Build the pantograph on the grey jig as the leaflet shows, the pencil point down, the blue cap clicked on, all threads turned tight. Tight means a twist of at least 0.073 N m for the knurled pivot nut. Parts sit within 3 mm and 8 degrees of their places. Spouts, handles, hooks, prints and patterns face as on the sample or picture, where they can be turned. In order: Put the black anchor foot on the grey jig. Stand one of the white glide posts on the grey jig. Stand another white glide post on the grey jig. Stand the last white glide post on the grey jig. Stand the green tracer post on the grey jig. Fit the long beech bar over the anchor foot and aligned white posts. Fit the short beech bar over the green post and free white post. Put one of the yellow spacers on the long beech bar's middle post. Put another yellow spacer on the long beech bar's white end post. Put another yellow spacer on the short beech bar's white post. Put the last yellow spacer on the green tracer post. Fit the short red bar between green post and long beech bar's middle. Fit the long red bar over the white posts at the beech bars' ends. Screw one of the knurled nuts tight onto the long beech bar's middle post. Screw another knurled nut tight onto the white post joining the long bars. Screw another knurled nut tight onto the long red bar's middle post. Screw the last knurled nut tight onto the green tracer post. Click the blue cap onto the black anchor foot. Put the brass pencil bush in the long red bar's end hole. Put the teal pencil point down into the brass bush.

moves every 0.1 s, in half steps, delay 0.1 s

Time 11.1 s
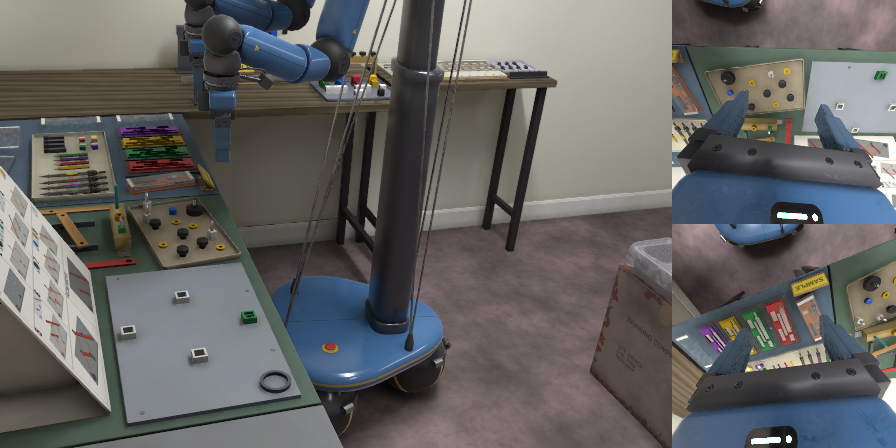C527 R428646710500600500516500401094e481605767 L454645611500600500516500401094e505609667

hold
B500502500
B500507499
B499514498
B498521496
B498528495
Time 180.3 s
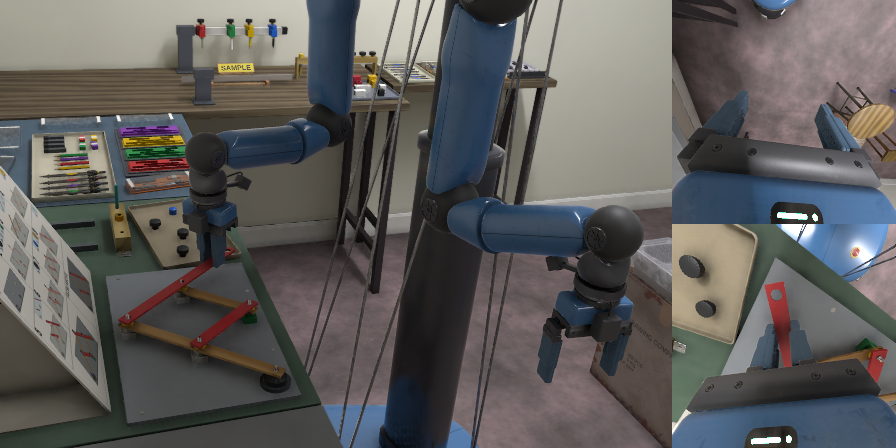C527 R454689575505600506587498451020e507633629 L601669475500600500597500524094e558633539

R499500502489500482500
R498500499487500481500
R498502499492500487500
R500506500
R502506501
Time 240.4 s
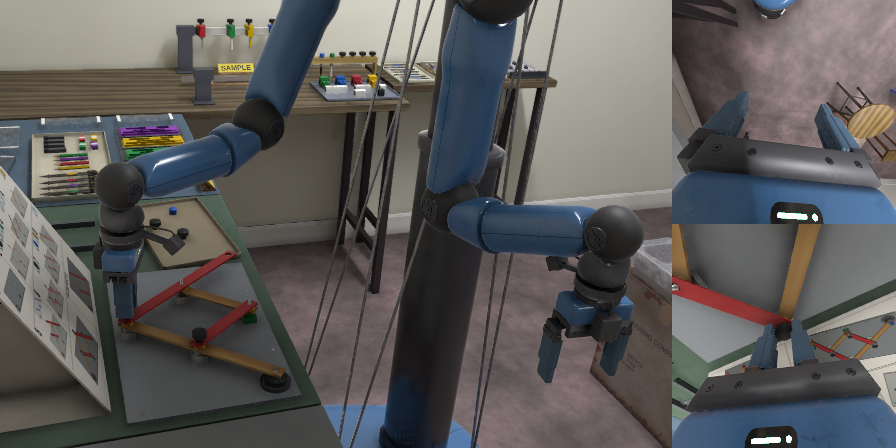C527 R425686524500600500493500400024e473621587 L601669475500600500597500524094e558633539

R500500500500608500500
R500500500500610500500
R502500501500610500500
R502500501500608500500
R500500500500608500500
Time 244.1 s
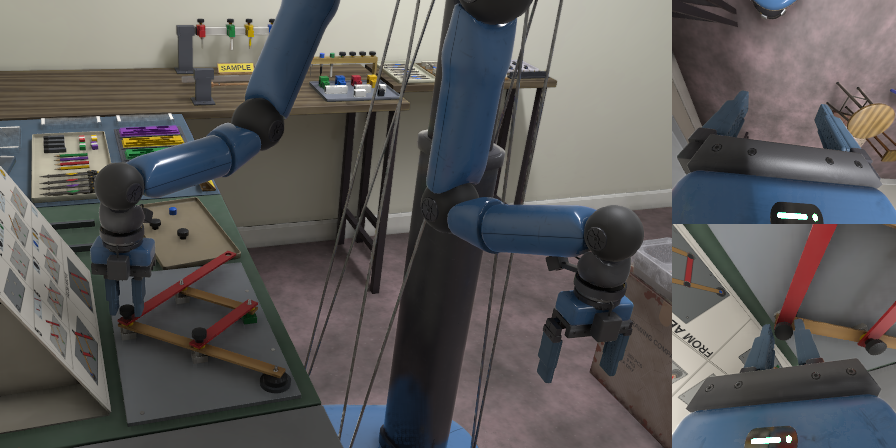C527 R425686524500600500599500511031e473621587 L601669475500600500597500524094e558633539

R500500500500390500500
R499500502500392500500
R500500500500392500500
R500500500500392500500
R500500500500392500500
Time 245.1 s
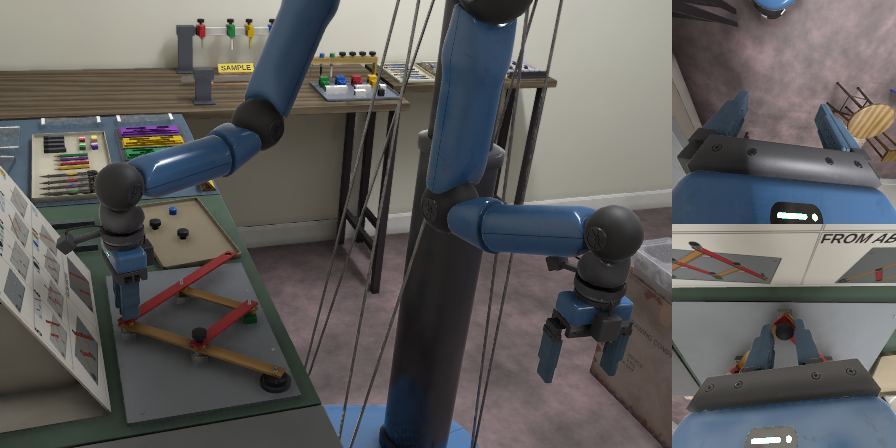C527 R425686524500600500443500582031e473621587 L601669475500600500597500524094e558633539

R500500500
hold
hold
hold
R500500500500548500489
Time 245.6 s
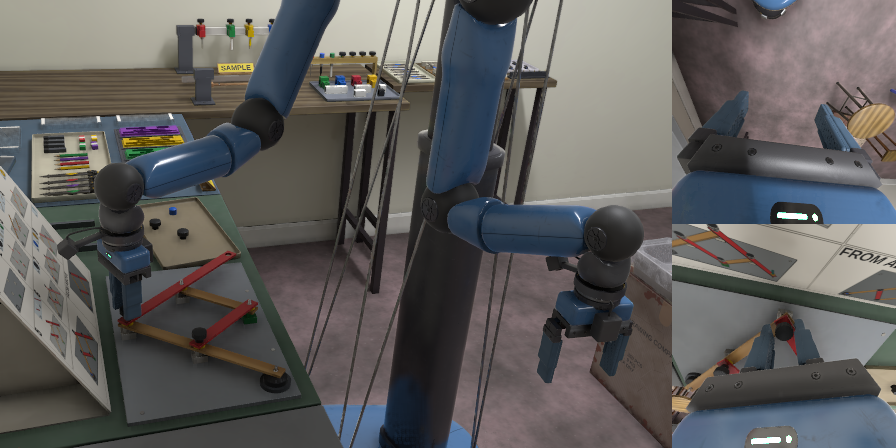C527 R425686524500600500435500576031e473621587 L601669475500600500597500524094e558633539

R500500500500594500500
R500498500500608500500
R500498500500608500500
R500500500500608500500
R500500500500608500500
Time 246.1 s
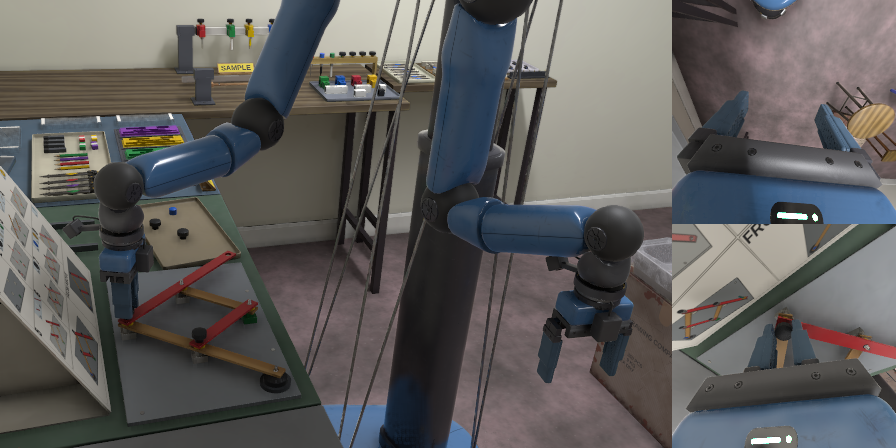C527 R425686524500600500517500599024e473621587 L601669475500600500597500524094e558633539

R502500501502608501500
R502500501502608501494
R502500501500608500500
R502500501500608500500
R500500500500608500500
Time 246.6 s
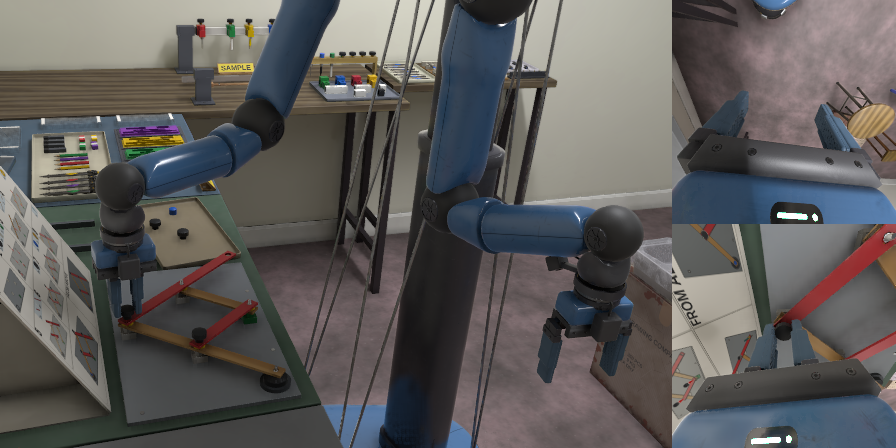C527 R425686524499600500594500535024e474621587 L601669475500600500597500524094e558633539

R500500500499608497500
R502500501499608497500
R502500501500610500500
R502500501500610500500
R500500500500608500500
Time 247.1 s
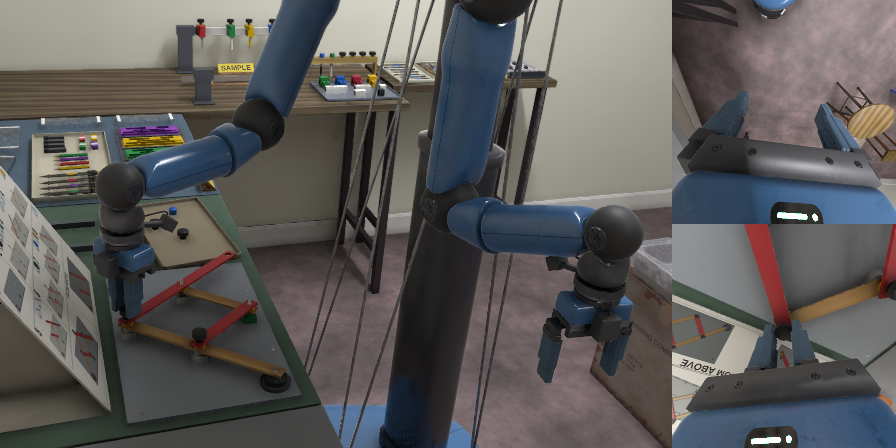C527 R425686524500600500577500436024e474621587 L601669475500600500597500524094e558633539

R500500500500608500500
R500500500498608499500
R500500500498608499500
R501500498500608500500
R501500498500608500500
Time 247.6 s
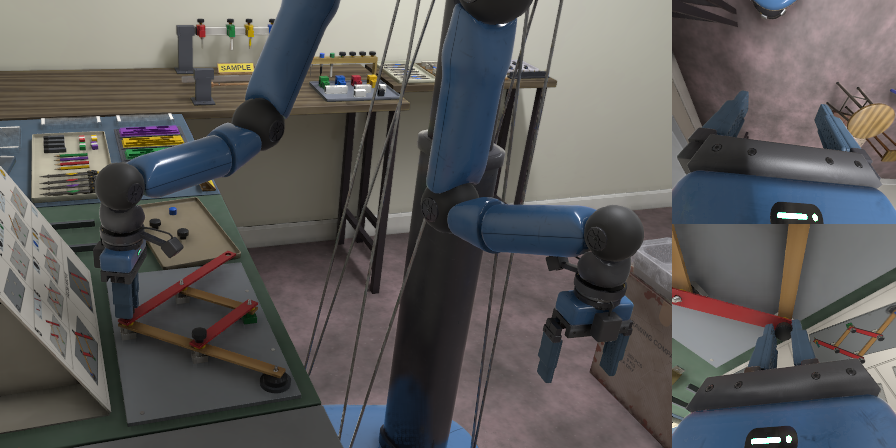C527 R425686524500600500483500401024e474621587 L601669475500600500597500524094e558633539

R500500500498608499500
R500500500497610501500
R500500500499610502500
R501500498500608500500
R500500500500608500500
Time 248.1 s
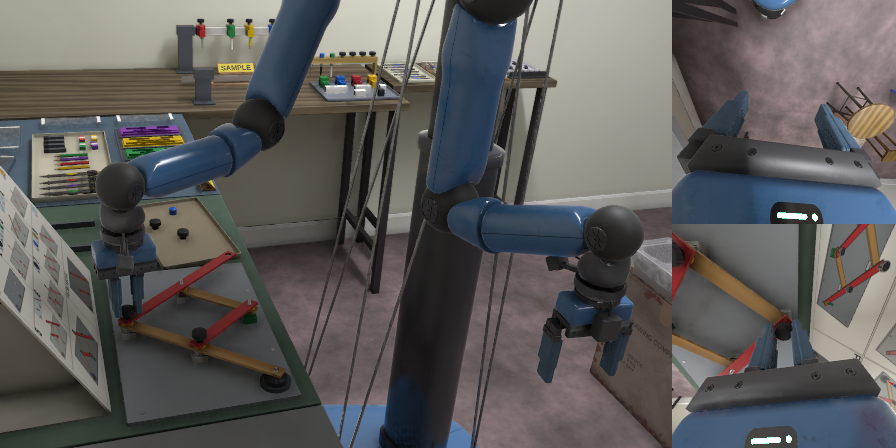C527 R425686524500600500406500466024e474621587 L601669475500600500597500524094e558633539

R500500500500608500500
R500500500500600500500
R500500500500562500500
R500500500500522500500
hold
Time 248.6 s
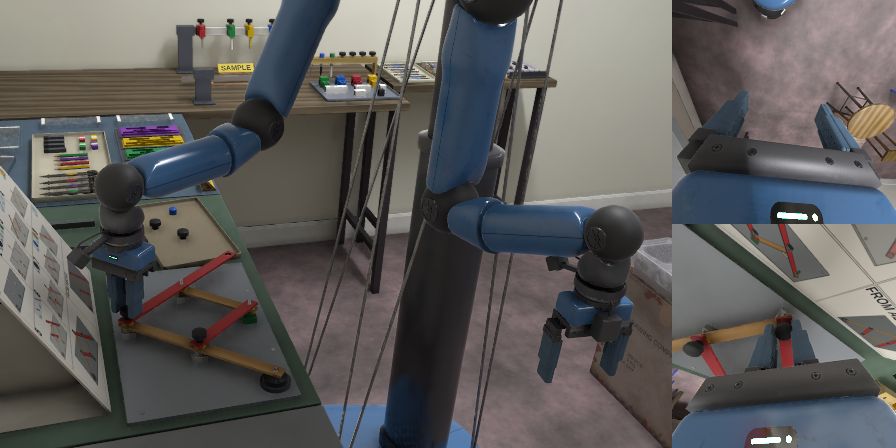C527 R425686524500600500410500543024e473621587 L601669475500600500597500524094e558633539

hold
R500500500500498500510
R500500500500500500507
hold
hold
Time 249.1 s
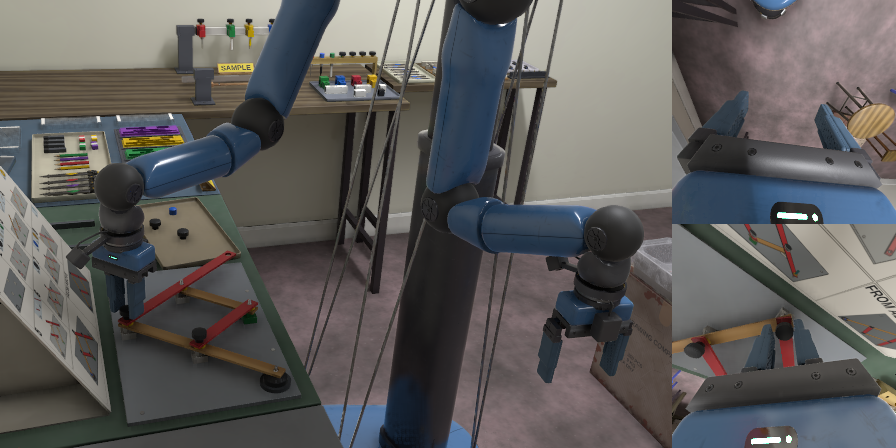C527 R425687524500600500410500544034e473621587 L601669475500600500597500524094e558633539

R500500500500492500500
R500500500500452500500
R500498500500412500500
R500498500500396500500
R500500500500392500500
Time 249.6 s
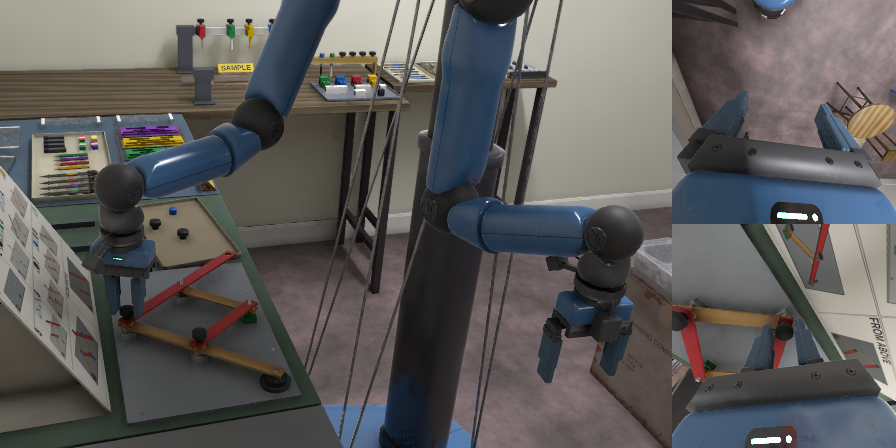C527 R425686524500600500400500500031e473621587 L601669475500600500597500524094e558633539

R500500500498390499500
R500500500498390499500
R499500502500392500500
R499500502500392500500
R500500500500392500500
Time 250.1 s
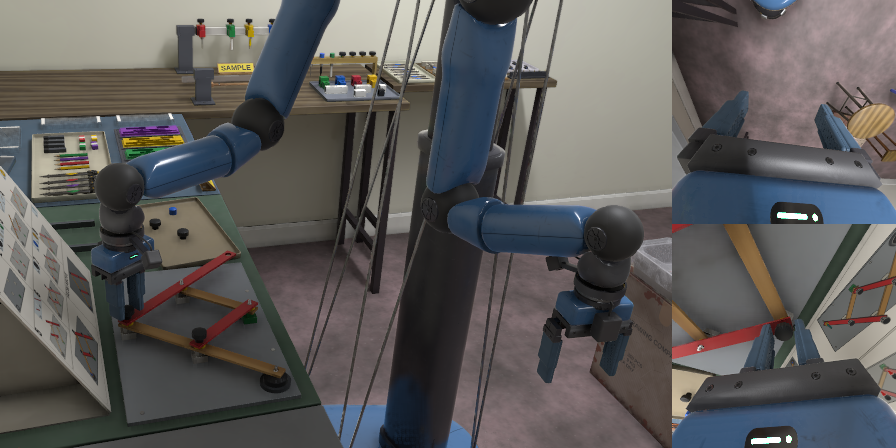C527 R425687524500600500451500413031e473621587 L601669475500600500597500524094e558633539

R500498500500392500500
R500498500500392500500
R500500500500392500500
R500500500500392500500
R500500500500392500500
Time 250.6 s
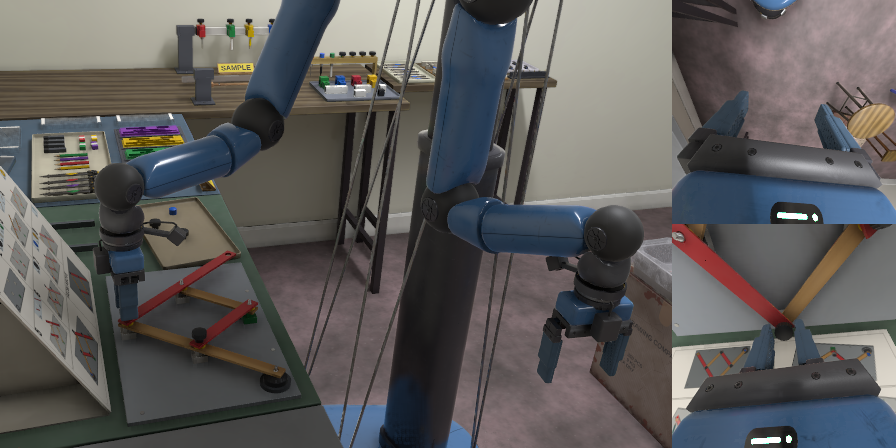C527 R425687524500600500550500414031e473621587 L601669475500600500597500524094e558633539

R500500500500392500500
R502498501500390500500
R502498501500390500500
R500500500500392500500
R500500500500392500500
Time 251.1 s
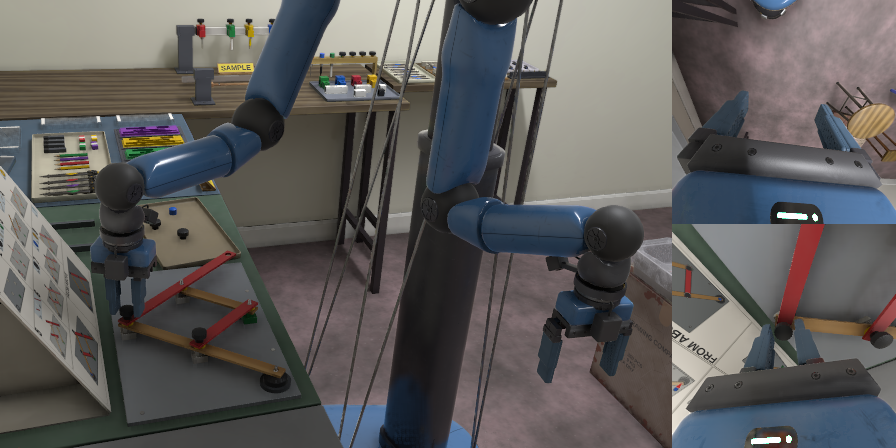C527 R425687524500600500600500501031e473621587 L601669475500600500597500524094e558633539

R500500500500392500500
R500500500500392500500
R500500500500392500500
R500498500500390500500
R500498500500390500500
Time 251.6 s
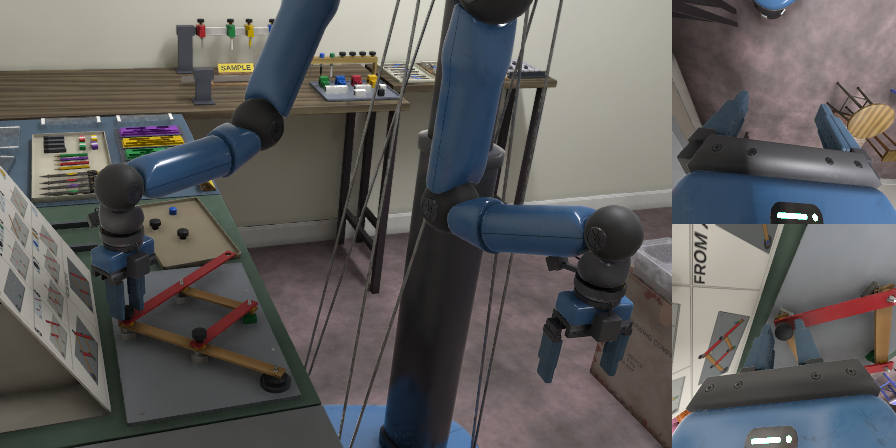C527 R425687524500600500549500587031e473621587 L601669475500600500597500524094e558633539

R500500500500392500500
R500500500500392500500
R500500500498392499500
R500500500498400499500
R499500502500438500500
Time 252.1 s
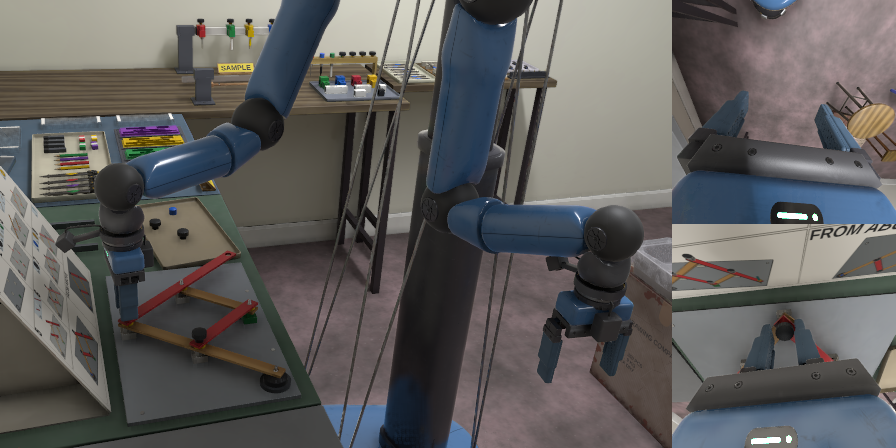C527 R425687524500600500450500587031e473621587 L601669475500600500597500524094e558633539

R500498500500478500500
hold
hold
R500500500500548500489
R500500500500594500500
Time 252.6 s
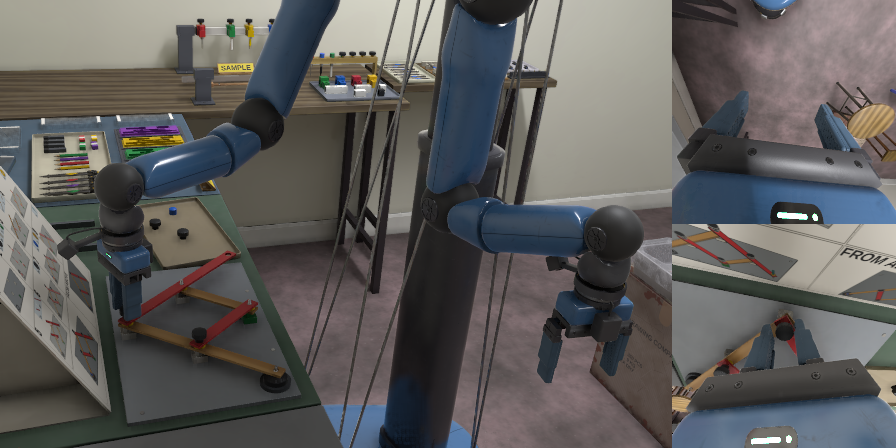C527 R425687524500600500439500579031e473621587 L601669475500600500597500524094e558633539

R499500502500608500500
R499500502500608500500
R502500501502608501500
R502500501502608501500
R500500500500608500500
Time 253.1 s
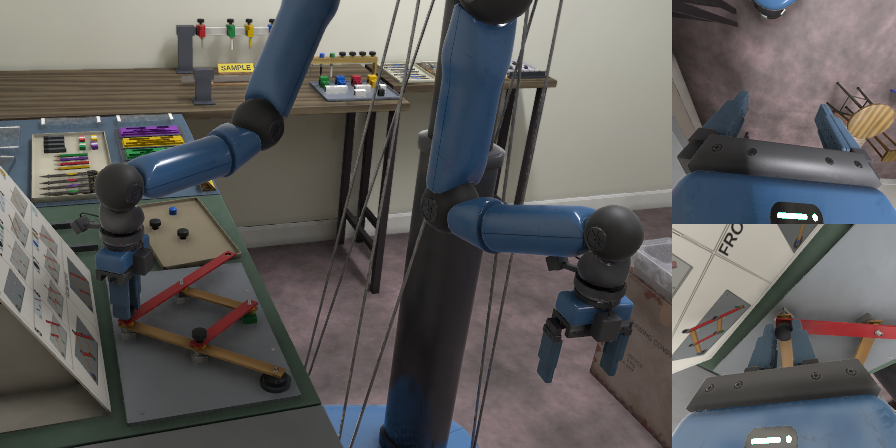C527 R425687524500600500537500593024e473621587 L601669475500600500597500524094e558633539

R500500500500608500494
R500500500500608500500
R500500500500610500500
R500500500500610500500
R500500500500608500500
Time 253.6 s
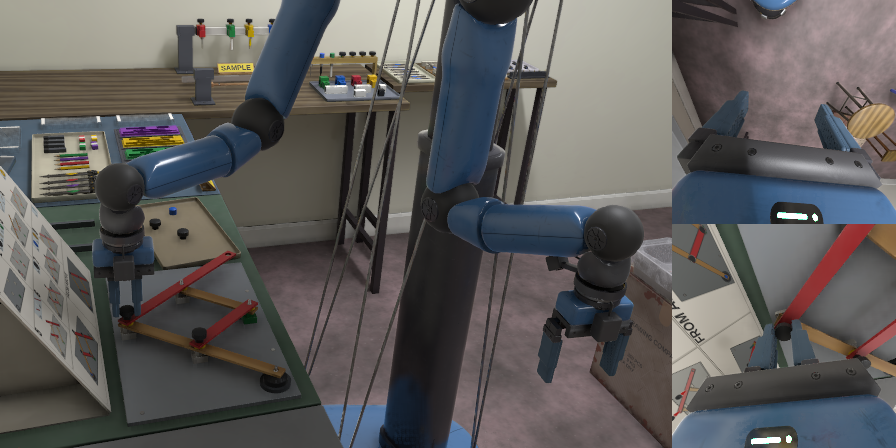C527 R425687524500600500599500514024e473621587 L601669475500600500597500524094e558633539

R502500501500608500500
R500500500500608500500
R500500500500608500500
R500500500498608499500
R500500500498608499500
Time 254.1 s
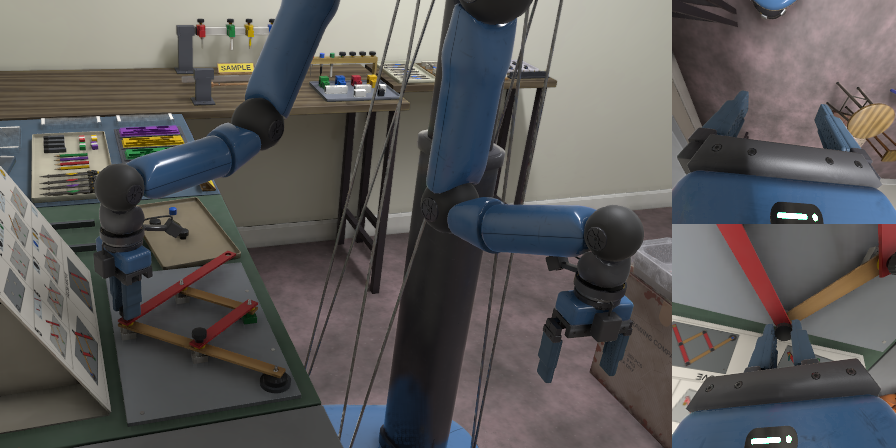C527 R425687524500600500562500422024e473621587 L601669475500600500597500524094e558633539

R500500500500610500500
R501500498500610500500
R501500498500608500500
R500500500500608500500
R500500500499608502500
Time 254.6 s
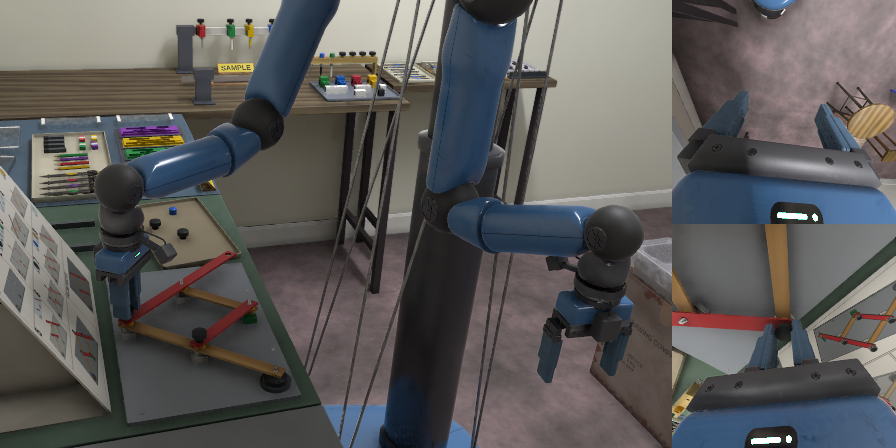C527 R425687524500600501463501407024e473621587 L601669475500600500597500524094e558633539

R500500500499608502500
R500500500498608499500
R500500500498608499500
R500500500500608500500
R500500500500608500500
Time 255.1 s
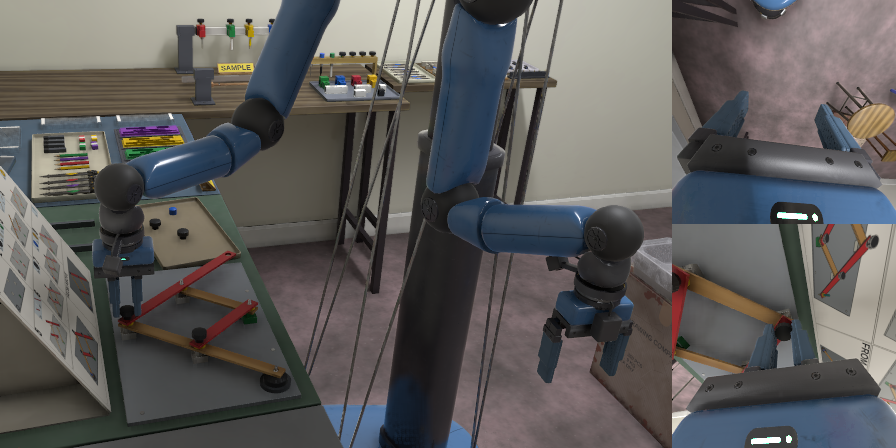C527 R425687524500600500401500485024e473621587 L601669475500600500597500524094e558633539

R500500500500602500500
R500500500500564500500
hold
hold
hold
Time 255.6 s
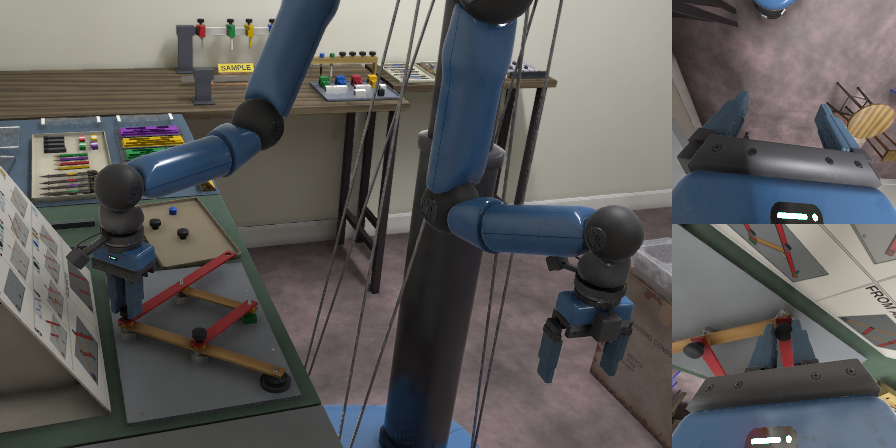C527 R425687524501600500410501543024e473621587 L601669475500600500597500524094e558633539

R500500500500500500510
hold
hold
hold
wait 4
R500498500500454500497
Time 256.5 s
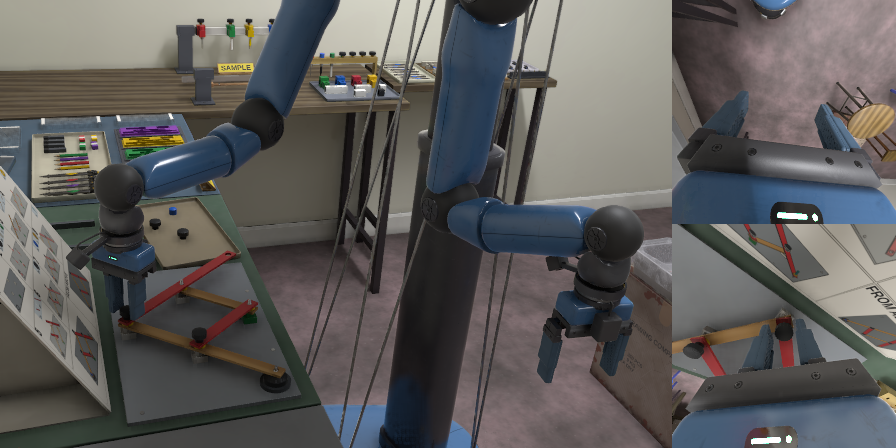C527 R425687524501600500410501543034e473621587 L601669475500600500597500524094e558633539

R500498500500408500500
R500498500499394502500
R500500500500394500500
R500500500500392500500
R500500500500392500500
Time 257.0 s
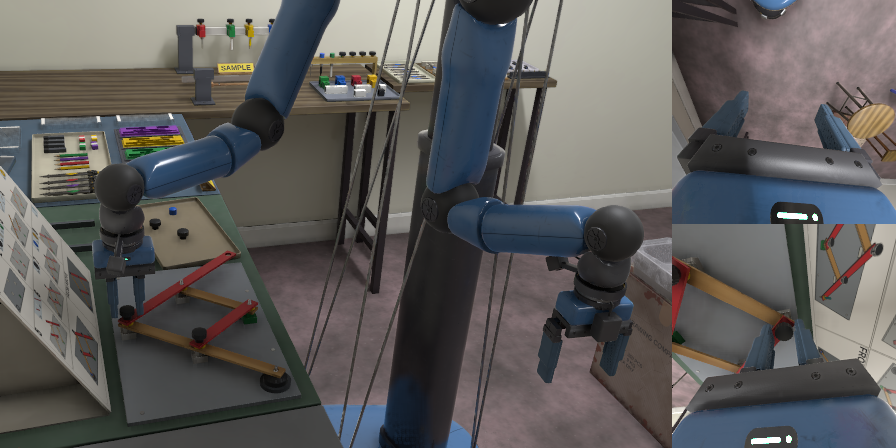C527 R425687524500600500409500460031e473621587 L601669475500600500597500524094e558633539

R502500501500394500500
R500500500500394500500
R500500500500392500500
R500498500500392500500
R500498500500392500500
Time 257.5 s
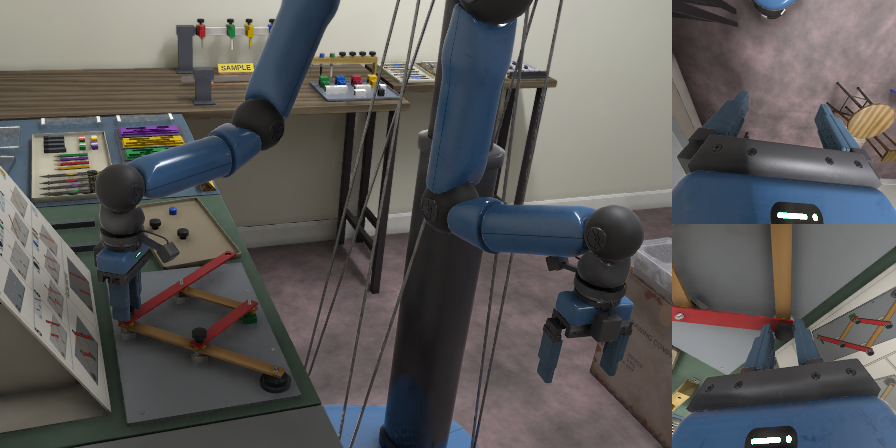C527 R425687524500600500488500401031e474621587 L601669475500600500597500524094e558633539

R500500500500392500500
R500500500500394500500
R500500500500394500500
R500500500500392500500
R499500502500400500500
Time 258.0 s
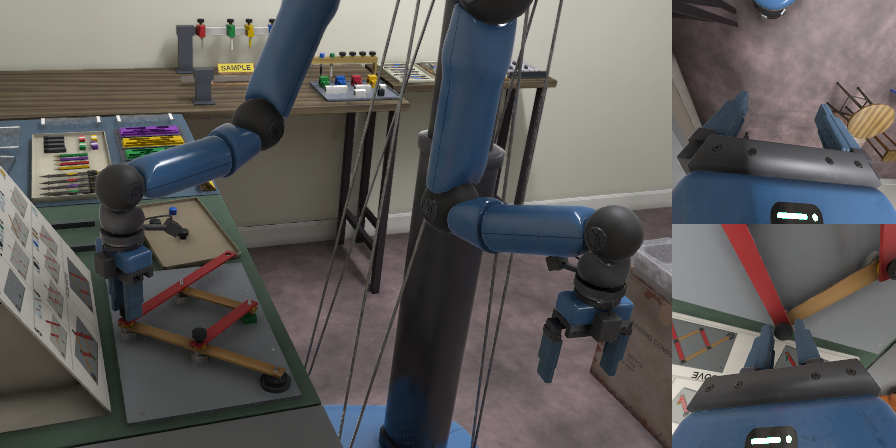C527 R425687524500600500579500439031e474621587 L601669475500600500597500524094e558633539

R499498502500438500500
hold
hold
hold
R500500500500540500489
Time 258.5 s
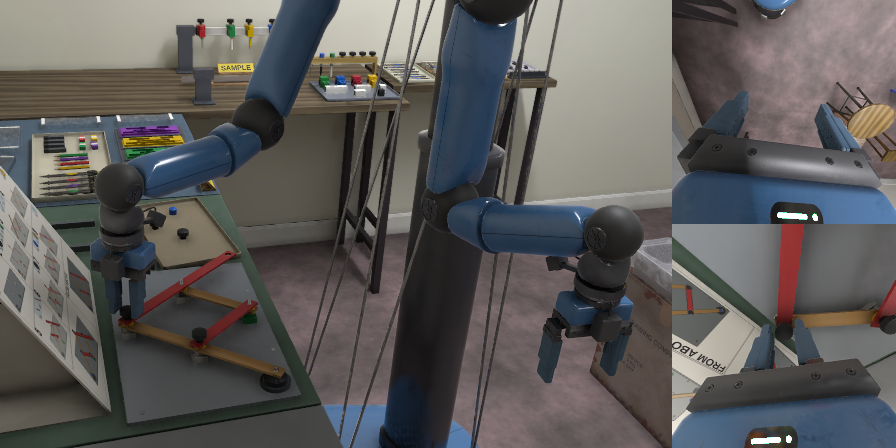C527 R425687524500600500596500473031e473621587 L601669475500600500597500524094e558633539

R500500500500582500500
R500500500500596500500
R502500501500596500500
R502500501500594500500
R500500500500594500500
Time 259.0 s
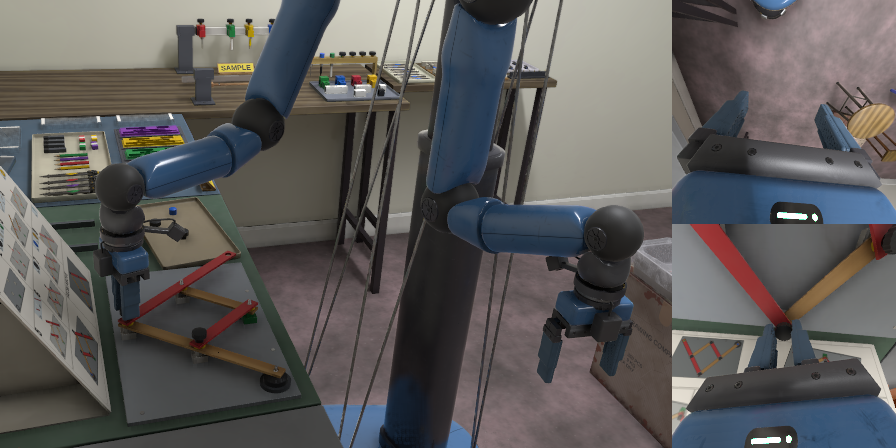C527 R425687524500600500550500413024e474621587 L601669475500600500597500524094e558633539

R500500500500596500500
R500500500500596500494
R500500500500596500500
R500500500500596500500
R500500500500492500504
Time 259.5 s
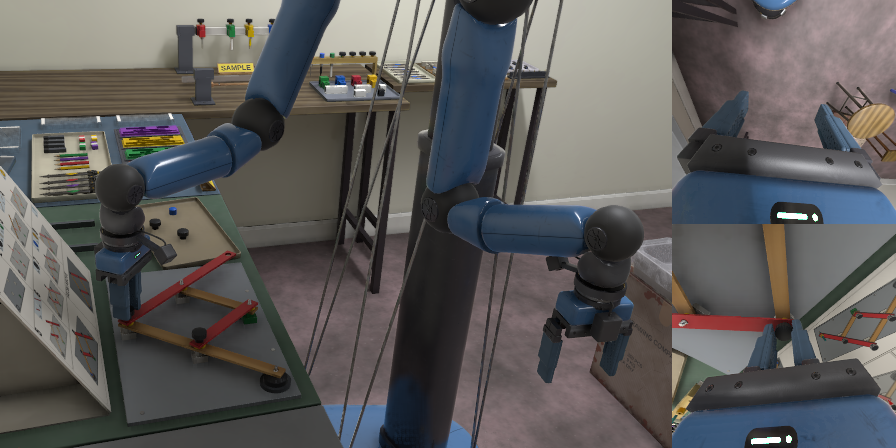C527 R425687524500600500462500408024e473621587 L601669475500600500597500524094e558633539

hold
hold
hold
hold
R500500500500542500500
R500500500500586500500
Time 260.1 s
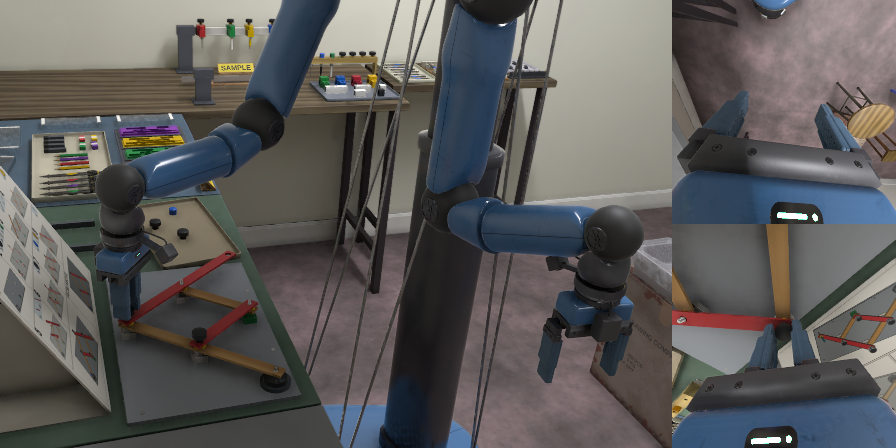C527 R425687524500600500469500405024e474621587 L601669475500600500597500524094e558633539

R500500500500600500500
R500500500500596500500
R500500500500560500500
hold
R500500500499504502500
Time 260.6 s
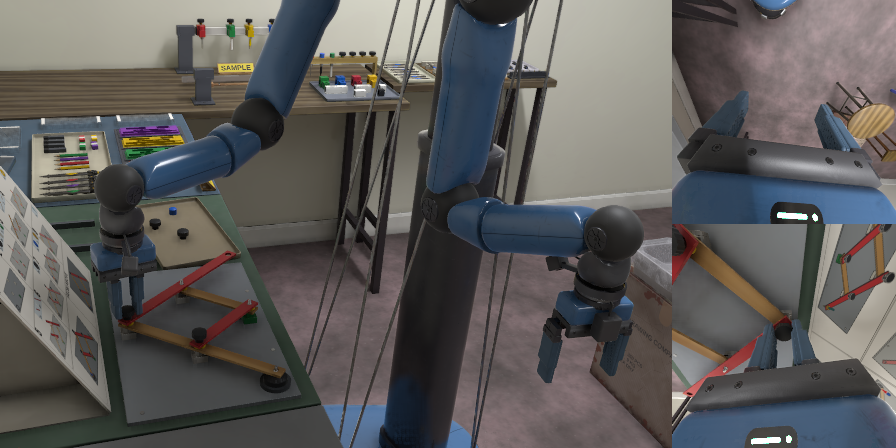C527 R425687524500600500414500449024e473621587 L601669475500600500597500524094e558633539

hold
hold
R500500500500500500510
hold
hold
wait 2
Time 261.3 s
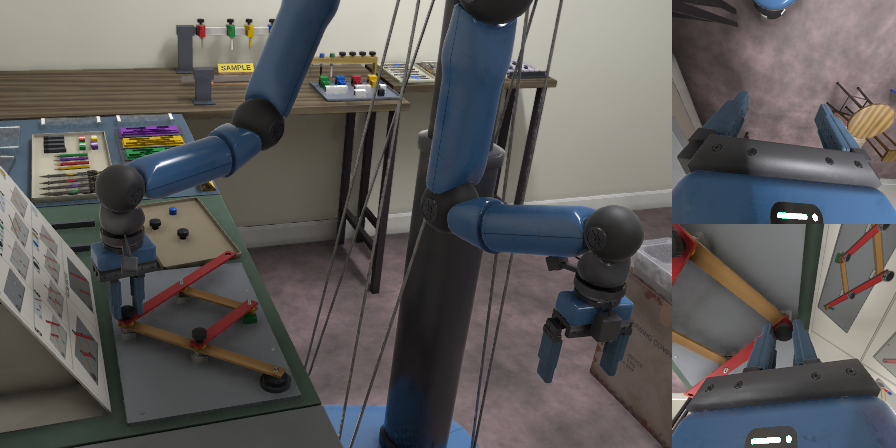C527 R425687524500600500414500449033e474621587 L601669475500600500597500524094e558633539

hold
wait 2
R500498500500536500485
R500498500500572500500
R500500500500584500500
R499500502500584500500
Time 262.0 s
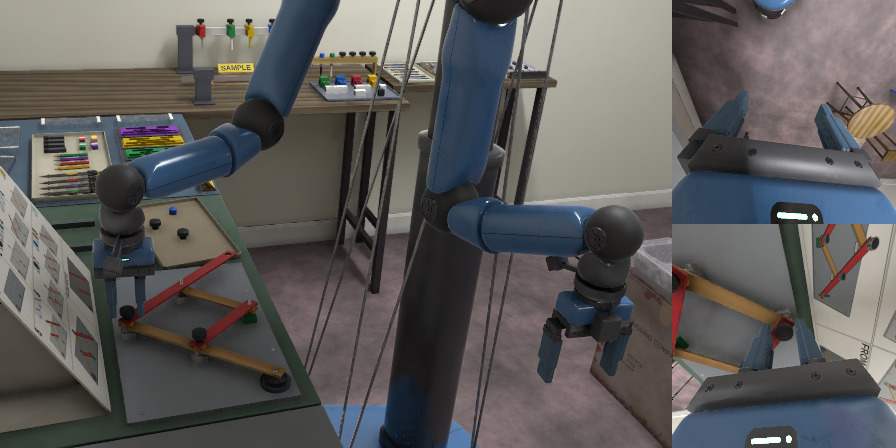C527 R425687524500600500402500483034e473621587 L601669475500600500597500524094e558633539

R499500502500584500500
R500500500500578500500
R500500500499548502500
R500500500499518502500
R500500500500504500490
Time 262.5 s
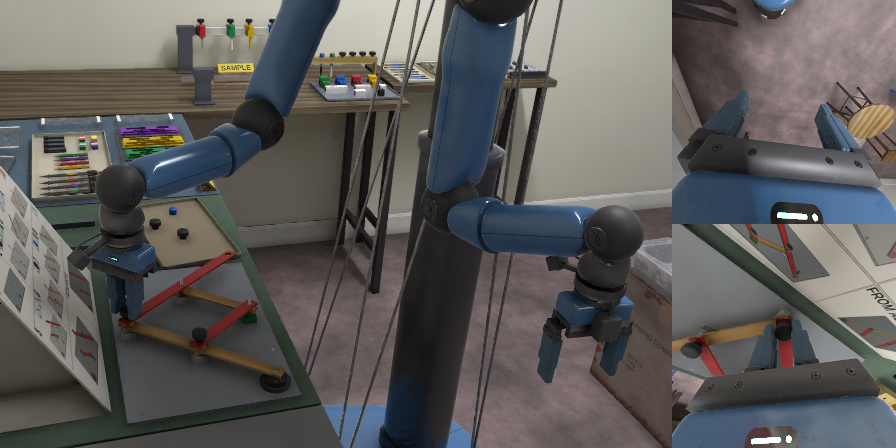C527 R425687524500600500410499543024e473621587 L601669475500600500597500524094e558633539

hold
R500500500500500500510
hold
hold
hold
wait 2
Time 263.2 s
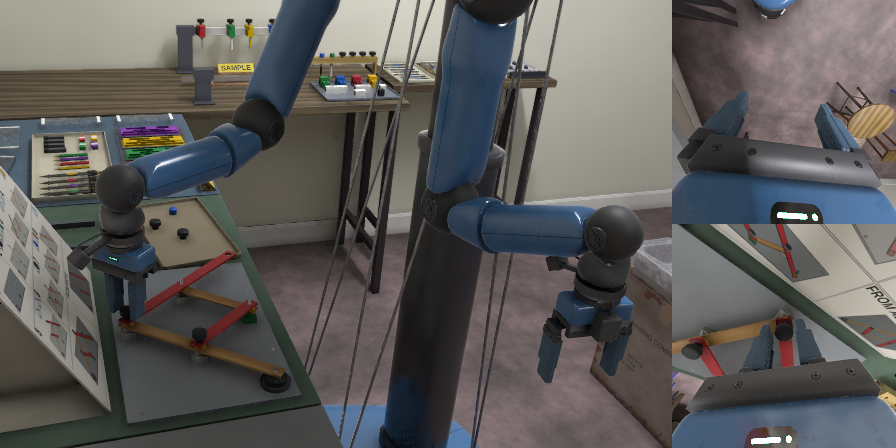C527 R425687524500600500410499543034e474621587 L601669475500600500597500524094e558633539

R500498500
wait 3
R500500500500462500497
R500500500500424500500
R500500500500412500500
R500500500500410500500
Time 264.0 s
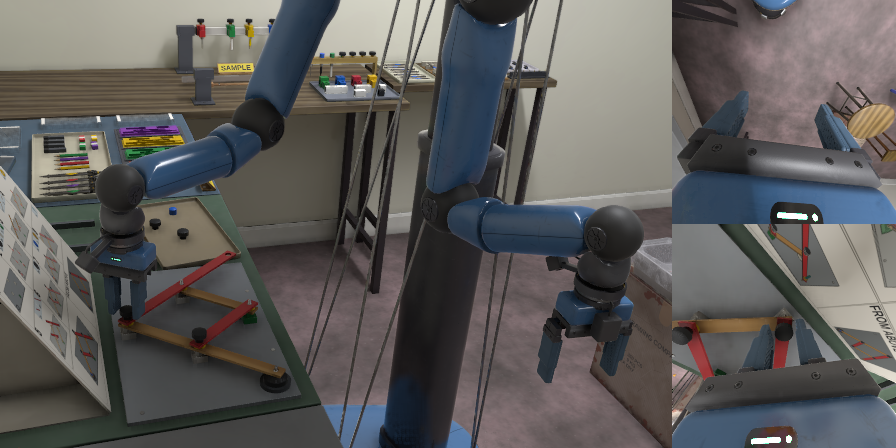C527 R425687524499600500401499516034e474621587 L601669475500600500597500524094e558633539

R500500500501408498500
R500498500501410498500
R500498500500410500500
R499500502500410500500
R500500500500410500500
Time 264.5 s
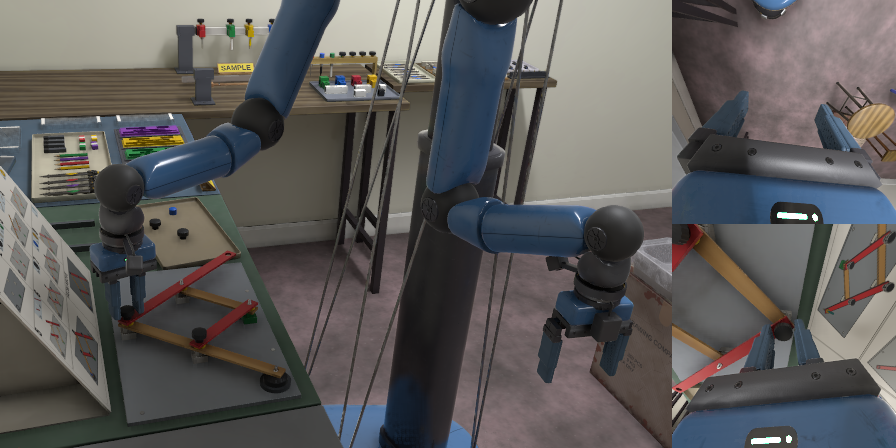C527 R425687524500600500425500434031e473621587 L601669475500600500597500524094e558633539

R500500500500416500500
R500500500500448500500
hold
hold
hold
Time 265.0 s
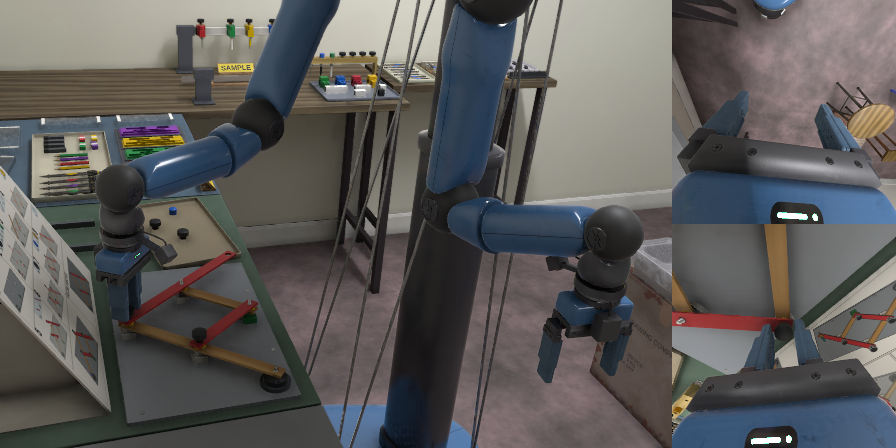C527 R425687524500600500473500404031e473621587 L601669475500600500597500524094e558633539

R502498501500538500486
R502498501500576500500
R500500500500588500500
R500500500500590500500
R500500500500590500500
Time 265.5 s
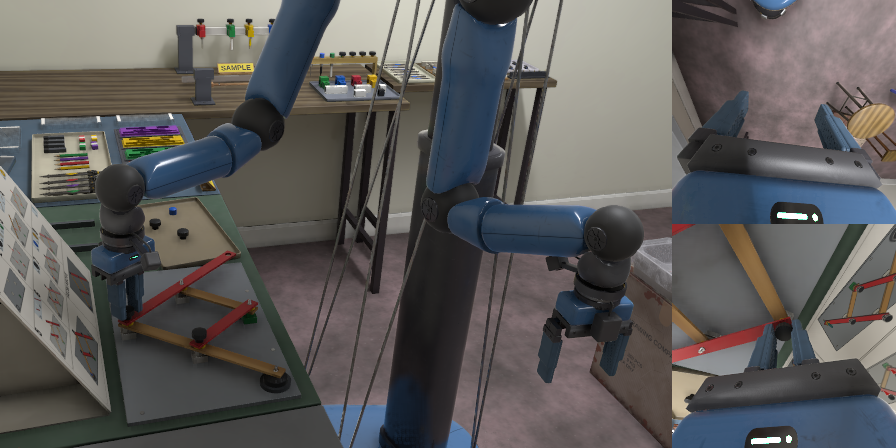C527 R425687524500600500433500426024e473621587 L601669475500600500597500524094e558633539

R500500500500590500500
R500500500500590500490
R500500500499584502500
R500500500499554502500
R500500500500520500500
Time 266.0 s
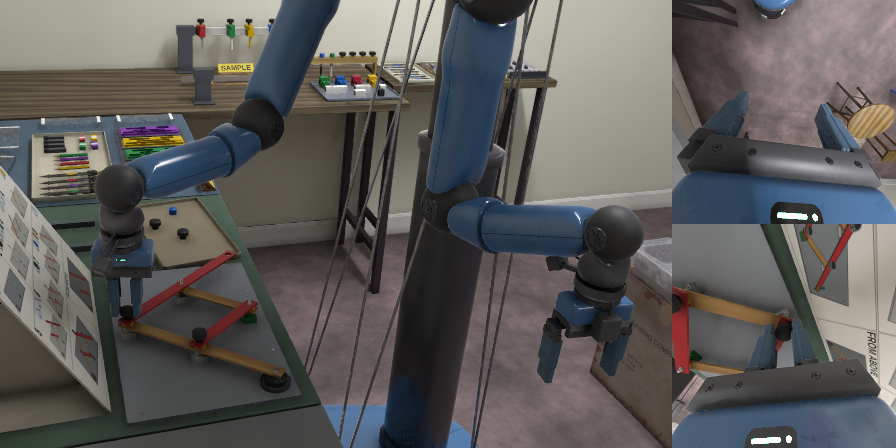C527 R425687524500600500400500500024e473621587 L601669475500600500597500524094e558633539

hold
hold
R499500502500500500510
hold
R499500502500502500500
hold
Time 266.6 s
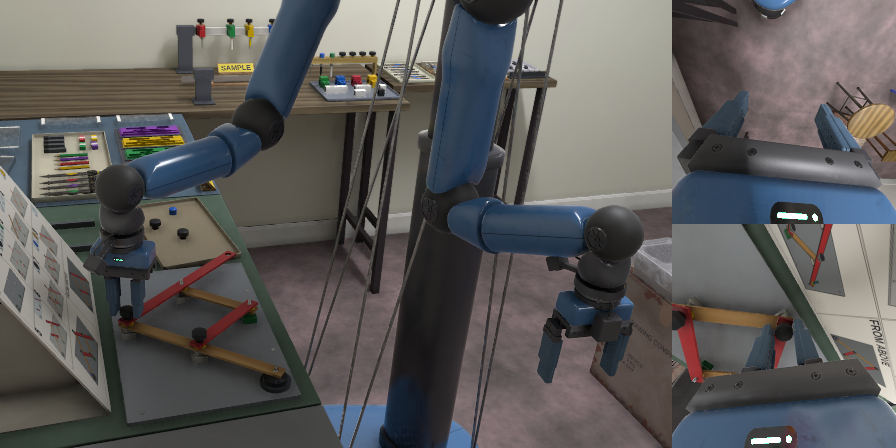C527 R425687524500600500400500508033e473621587 L601669475500600500597500524094e558633539

hold
hold
R501498498500462500500
R501498498500422500500
R500500500500410500497
R500500500500410500500
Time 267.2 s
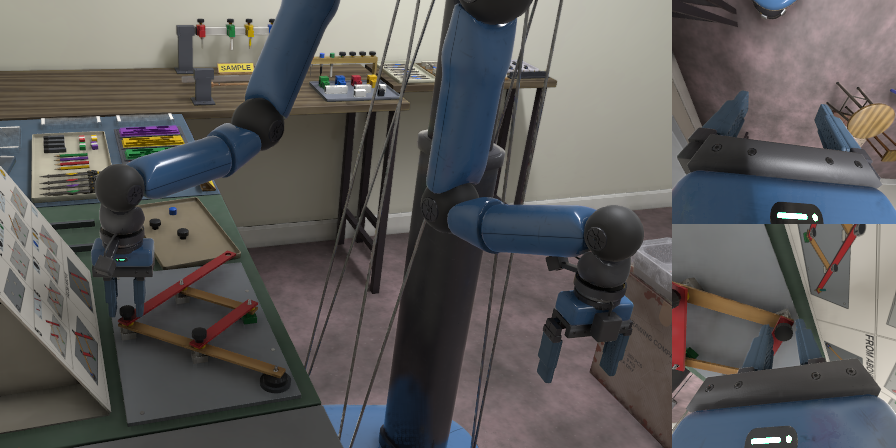C527 R425687524500600500402500479034e473621587 L601669475500600500597500524094e558633539

R500500500500410500500
R500500500500410500500
R499500502501410498500
R499498502501410498500
R500498500500410500500
